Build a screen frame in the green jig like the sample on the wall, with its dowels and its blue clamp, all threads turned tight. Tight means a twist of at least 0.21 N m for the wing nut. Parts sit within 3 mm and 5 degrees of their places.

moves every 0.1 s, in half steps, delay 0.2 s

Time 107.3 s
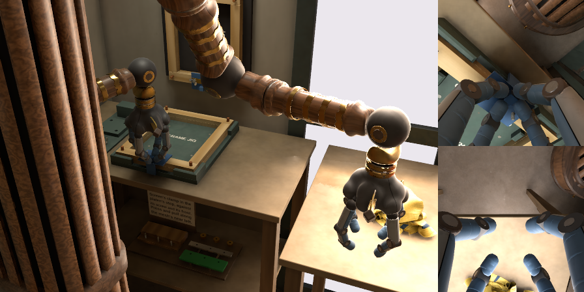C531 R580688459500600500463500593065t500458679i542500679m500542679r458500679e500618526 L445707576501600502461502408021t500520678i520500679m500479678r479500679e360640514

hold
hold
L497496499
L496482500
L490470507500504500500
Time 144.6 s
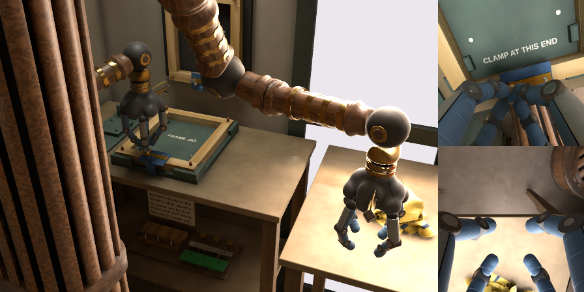C531 R580688459500600500463500593065t500458679i542500679m500542679r458500679e500618526 L441699585501600499598500519015t500517679i518500679m500483679r483500679e365641514

L497530499502562499500
L501524497500586500500m497492506
L501520497498598501500m496488508
L500520496497600499500m495486510
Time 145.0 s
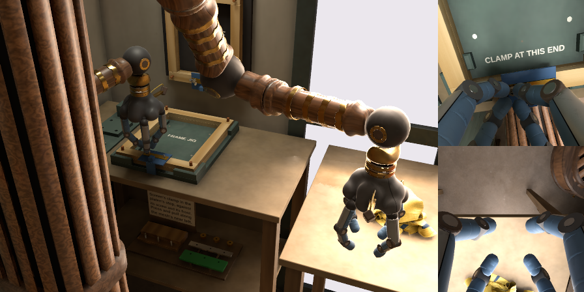C531 R580688459500600500462500593065t500458679i542500679m500542679r458500679e500618526 L440702586500600501599499514006t500517679i518501679m503491673r482500679e364640514

L499520494497598499500i500498499m495483510
L499520492498598501500m494481511
L499520492498598501500i500498499m494479512
L497520493498598501500i500498500m494477513
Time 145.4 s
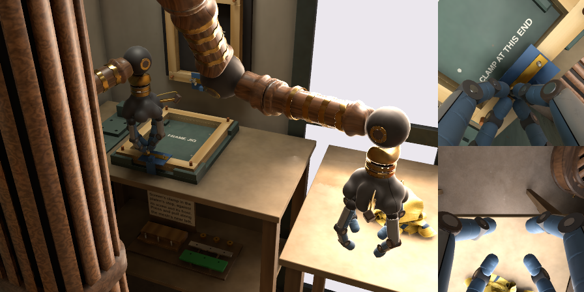C531 R580688460500600500462500593065t500458679i542500679m500542679r458500679e500618526 L440702586500600501584500445006t500517679i518501679m502492673r482500679e364641515

L494520492496598502500i500499500m494475513
L492522493496596502500i500501501m494474514
L493522494496596502500m494472514
L491522495497598503500i500501500m494471514
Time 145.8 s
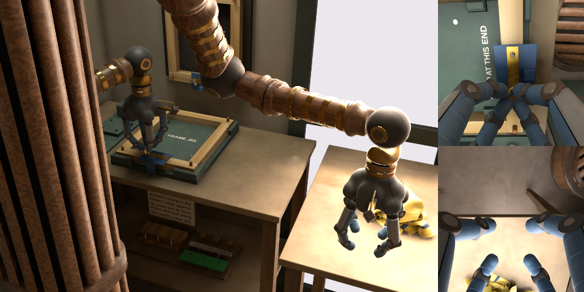C531 R580688459500600500463500593065t500458679i542500679m500542679r458500679e500618526 L441702586501600501526501403007t500517679i518499679m501490674r482500679e363641516

L491524495499598503500m495469514e490500511
L491524495499598503500m496467514
L491526495497598503500m497466514
L490526498498596505500m498464514
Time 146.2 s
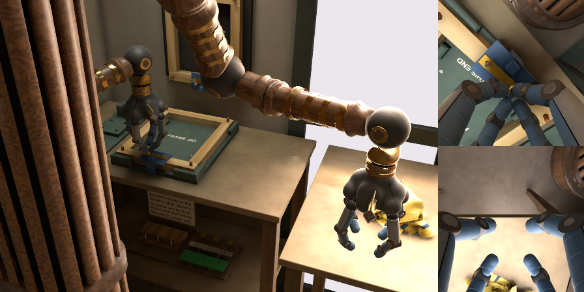C531 R580688459500600500463500593065t500458679i542500679m500542679r458500679e500618526 L441701586501600502455502411008t500517679i518500679m498490675r482500679e362640517

L490526498500596504500t500501500m498463514
L490526498500596504500m499462514
L490526498500598504500m498461514
L491526500499598503500t500501500m499460514
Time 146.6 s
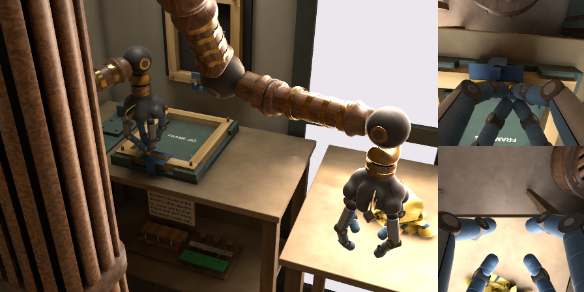C531 R580688459500600500463500593065t500458679i542500679m500542679r458500679e500618526 L441701585502600501407502463009t500517679i518500679m499489675r482500679e360640519

L493526499499598503500
L493526499502596504500m499460514
L495528498502596504500m498460513
L495528498502598504500m498459513e488498512
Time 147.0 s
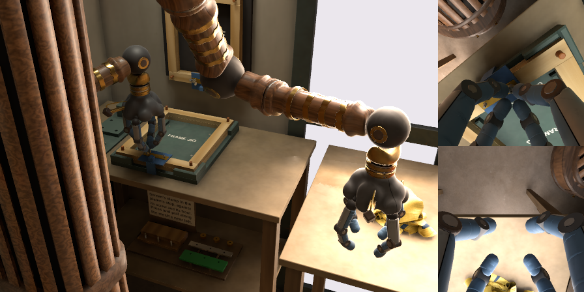C531 R580688459500600500463500593065t500458679i542500679m500542679r458500679e500618526 L441701585502600500406502534011t500517678i518500679m500487676r482500679e359640520

L494526496502594504500m498459513
L494510496
L492488497501496502500
L495486494502450499500
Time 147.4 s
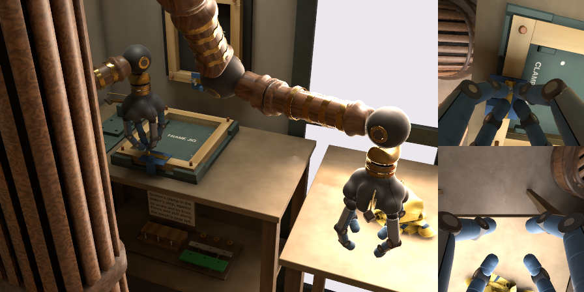C531 R580688459500600500463500593065t500458679i542500679m500542679r458500679e500618526 L441701585501600500452501587014t500518679i518500679m499485677r482500679e358640522

L498492495503420501500m500504499
L498496496500408500500m501528492
L499498498500406500500m502531491
L498500501500406500500t500499500m501520493
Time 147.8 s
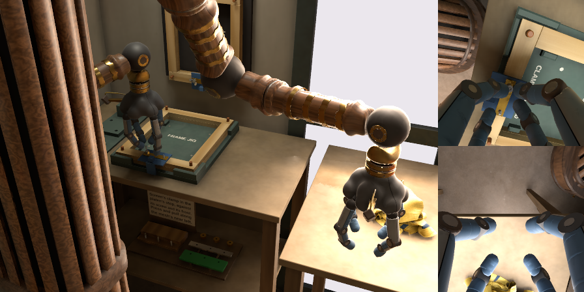C531 R580688460500600500463500593065t500458679i542500679m500542679r458500679e500618526 L440699585501600501428500570048t500518679i518500679m498450689r482500679e358640521

L498500501500406500500m501509496
L497500499500406500500
L497500499499404498500
L497500499499404498500
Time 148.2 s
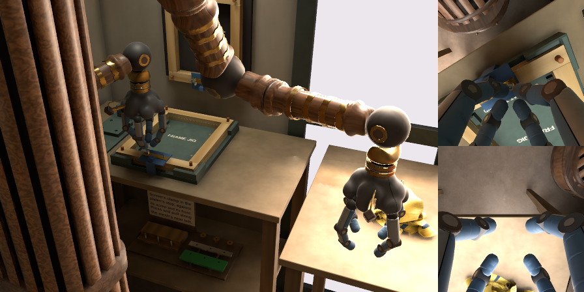C531 R580688459500600500463500593065t500458679i542500679m500542679r458500679e500618526 L441699585500600501400500505017t500518679i518500679m500481680r482500679e360640519

L497500499498406501500
L497500499498406501500
L497500499499406498500
L499498498499406498500e501500502
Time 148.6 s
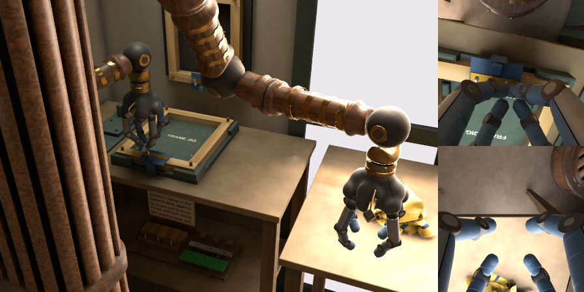C531 R580688459500600500463500593065t500458679i542500679m500542679r458500679e500618526 L440699585500600500422500437016t500517679i518500679m500482679r482500679e362640518

L497498499500406500500
L497500499500406500500
L498500501500404500500
L500500500500404500500
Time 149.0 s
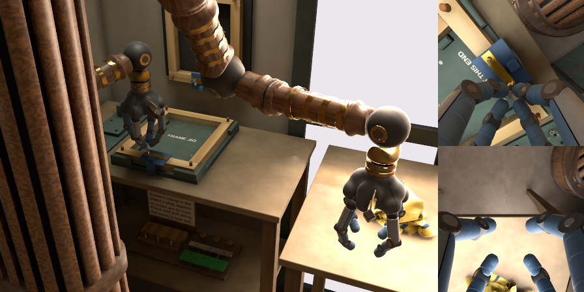C531 R580688459500600500463500593065t500458679i542500679m500542679r458500679e500618526 L441699585500600500483500401016t500517679i518500679m500482679r482500679e362640517

L497500499500406500500
L497500499499406498500
L497498499501406497500
L497498499500406500500
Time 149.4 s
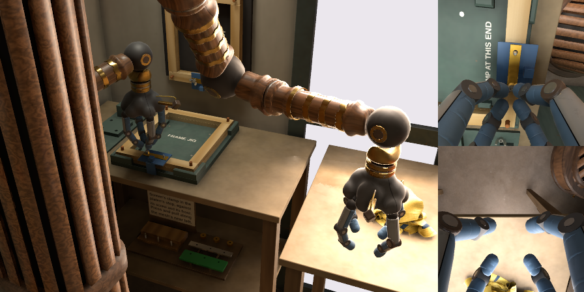C531 R580688459500600500463500593065t500458679i542500679m500542679r458500679e500618526 L441699585499600500553500416016t500517679i518500679m500482679r482500679e364641516

L497500499500406500500
L497500499500406500500
L497500499500404500500
L497498499500404500500
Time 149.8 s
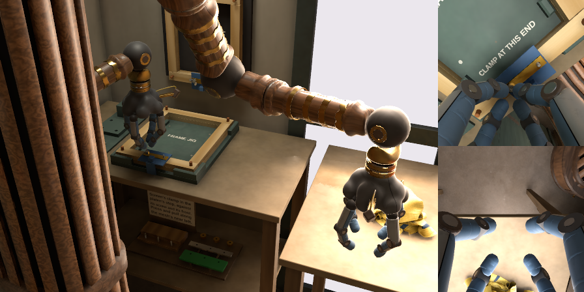C531 R580688459500600500463500593065t500458679i542500679m500542679r458500679e500618526 L441699585500600500596500472016t500517679i518500679m500482679r482500679e364641515

L497512499500436500500
L499534498500490500500
L497538499500518500500
L494528501500514500500
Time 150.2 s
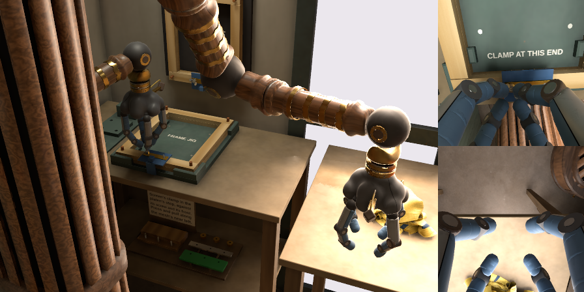C531 R580688459500600500463500593065t500458679i542500679m500542679r458500679e500618526 L441700585500600500594500535016t500517679i518500679m500482679r482500679e365641514

L494528501500506500500r497501503
L494528501i499502501
Lr496501504
L493528499500522500500
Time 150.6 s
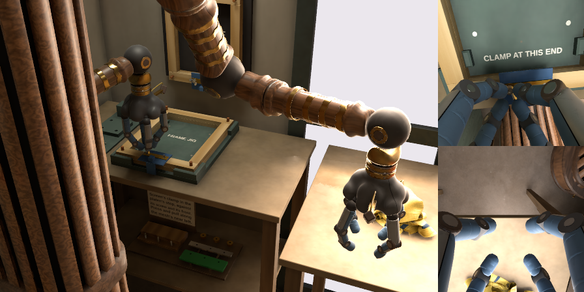C531 R580688459500600500463500593065t500458679i542500679m500542679r458500679e500618526 L441701585501600500596499527016t500517679i519498678m500482679r485499676e365640514

L493528499500562500500i499503501r495501505
L493528499501588502500
L494528501503596501500i499504501r495501505e488500508
L494530501502598499500r494501505
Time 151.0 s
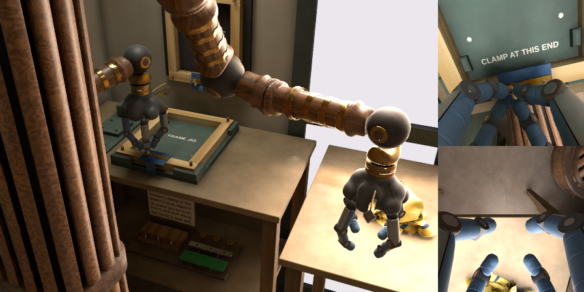C531 R580688459500600500463500593065t500458679i542500679m500542679r458500679e500618526 L441701585501600499600499498016t500517679i518499679m500482679r484500677e365641515

L494530501500598500500
L496530500500596500500r493501506
L497530499502596499500
L497530499502598499500r492500506
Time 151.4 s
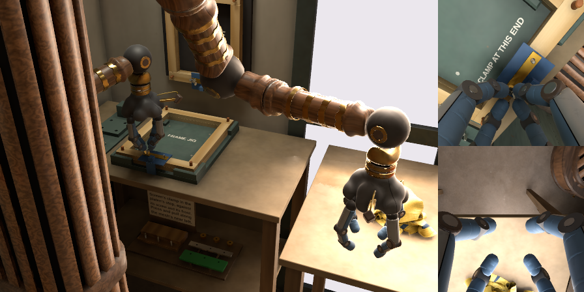C531 R580688459500600500463500593065t500458679i542500679m500542679r458500679e500618526 L441701585500600499573499432016t500517679i517501679m500482679r484501677e364641516

L497530499502598499500
L497530499500598500500r491499506
L497530499500598500500r490498506
L497530497499598498500i500500499
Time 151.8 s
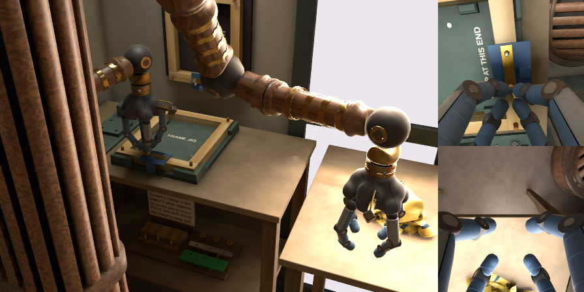C531 R580688459500600500463500593065t500458679i542500679m500542679r458500679e500618526 L440701585499600500510500401016t500517679i518502679m500482679r485502678e363641517

L497530497499598498500
L496530495499598498500i500499500r489497507
L496528495499598498500i499498500r488496507e484500507
L496528495498598501500r487496508e484500509
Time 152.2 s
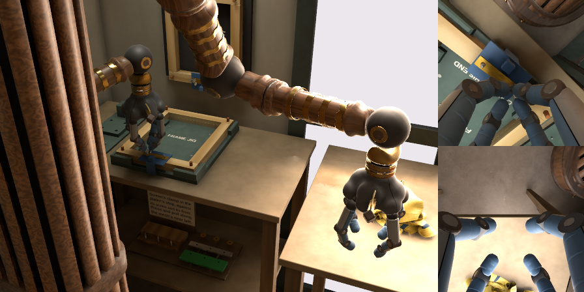C531 R580688459500600500463500593065t500458679i542500679m500542679r458500679e500618526 L441701586499600501449501414016t500517679i519502679m500482679r485502677e362641518

L496528495498598501500i498498500r486495508
L496528495498596501500i498498500r485495508
L496530495498596501500
L494530496498598501500i497497500r484494508
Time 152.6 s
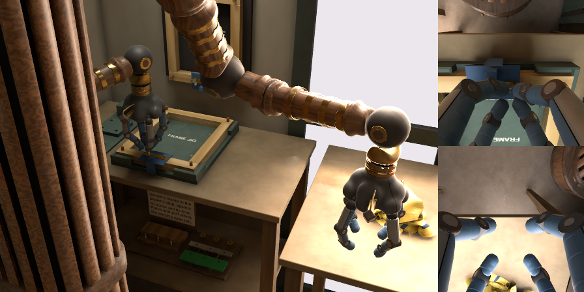C531 R580688459500600500463500593065t500458679i542500679m500542679r458500679e500618526 L441701586500600502405500470016t500517679i519502679m500482679r486502678e360640519

L494530496498598501500i497497499r483494508
L495530498498598501500r482494508
L495530498498598501500r482494508
L497530497498598501500i497498499r481495508
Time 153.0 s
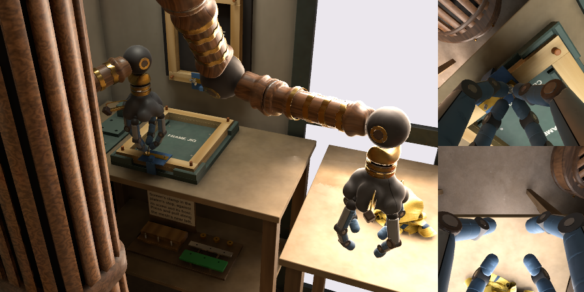C531 R580688459500600500463500593065t500458679i542500679m500542679r458500679e500618526 L441701585501600502409500541016t500517679i519501679m500482679r485501678e359640520

L497522497499580503500r480495508
L496500495499530503500i496499499
L496484495498478501500r479496509
L500484496498438501500i500501500r484497506
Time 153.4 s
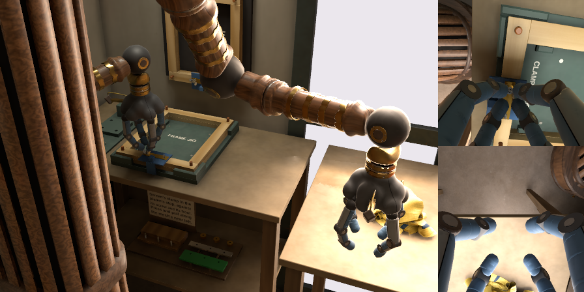C531 R580688459500600500463500593065t500458679i542500679m500542679r458500679e500618526 L441701586501600501454500589016t500517679i518499679m500482679r485499678e358640522

L499492498500414500500i502501501r508503497e506498499
L497498497500406500500r515504494
L495500498500404500500r514504494
L498500501499404498500i501501500
